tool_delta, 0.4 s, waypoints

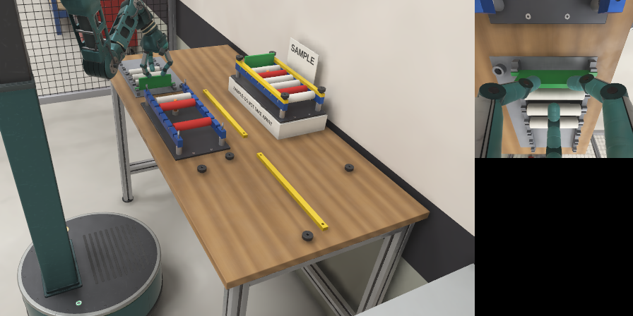R -264 675 1502, -3 100 6, -100 -3 6, 42, tips 0 -30 153, 25 15 152, -25 15 153. Base. Camera 756, 4 57 82, 100 -7 0

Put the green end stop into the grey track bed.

R503499528500500500499t500500500i500500500m500500500 B500500500
